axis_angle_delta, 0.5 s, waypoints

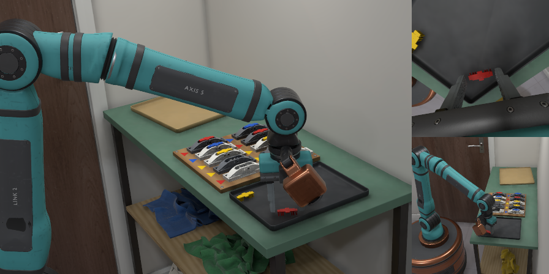R 616 -229 29, 0 0 -100, 88 -47 0, 53. Camera -30 -1305 761, 36 84 -40, 90 -43 -9

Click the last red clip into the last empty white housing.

position: 0.0 0.0 -0.4; rotation: -0.43 -0.90 0.01 0.4; gripper: 1.3
